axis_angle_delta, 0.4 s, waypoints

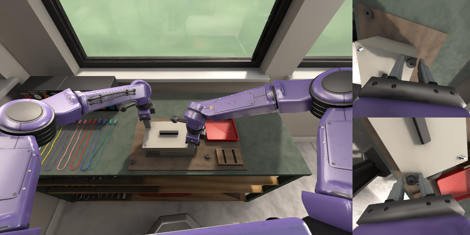R 444 -111 126, 0 0 -100, 93 -36 0, 38. L 586 89 127, 0 0 -100, 100 0 0, 38. Base. Head -6 52. Camera 126 -8 728, 62 -6 -78, -10 -100 0

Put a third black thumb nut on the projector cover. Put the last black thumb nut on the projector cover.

right position: 0.0 0.0 0.7; rotation: 0.00 0.00 1.00 38.5
left position: -0.3 0.2 2.3; rotation: 0.00 0.00 1.00 22.0
